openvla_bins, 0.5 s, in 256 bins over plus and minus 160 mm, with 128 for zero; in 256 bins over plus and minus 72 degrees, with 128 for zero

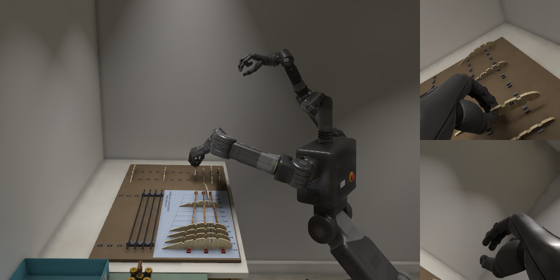R 160 -330 1772, -72 69 9, -67 -66 -34, 14, tips 15 32 125, 23 62 125, 7 61 125, -10 40 66, -22 40 59. L -73 129 1973, -10 85 52, 99 10 1, 0, tips 15 -39 124, 23 -53 125, 6 -53 125, -10 -42 56, -22 -42 51. Base. Camera 820, 4 -95 -31

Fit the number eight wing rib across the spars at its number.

127 128 127 128 128 128 39 128 128 128 128 128 128 128 128 128 128 128 128 128 128 128 132 141 32 127 173 142 0 128 128 128 128 128 128 128 128 128 128 128 128 128 128 128 128 128 128
